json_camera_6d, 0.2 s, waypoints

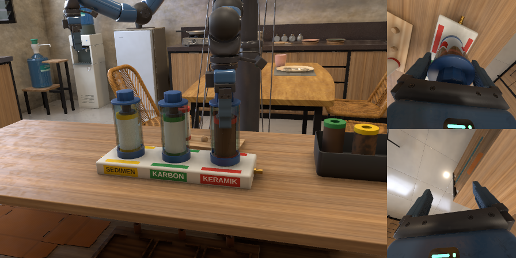R -497 -352 1454, 4 95 32, 39 28 -88, 94. L 78 -30 849, 3 95 32, -7 33 -94, 89. Base. Camera 409, -4 -95 -32
{"right": {"position": [-0.497, -0.352, 1.454], "rotation": [0.922, -0.157, 0.354, 0.386, 0.283, -0.878], "gripper": 0.094}, "left": {"position": [0.078, -0.030, 0.849], "rotation": [0.997, -0.009, -0.078, -0.071, 0.326, -0.943], "gripper": 0.089}, "base": [0.000, 0.000, 0.000]}

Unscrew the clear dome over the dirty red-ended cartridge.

{"right": {"position": [-0.497, -0.352, 1.455], "rotation": [0.922, -0.157, 0.354, 0.386, 0.283, -0.878], "gripper": 0.094}, "left": {"position": [0.079, -0.030, 0.849], "rotation": [0.997, -0.012, -0.070, -0.062, 0.325, -0.944], "gripper": 0.049}, "base": [0.000, 0.000, 0.000]}
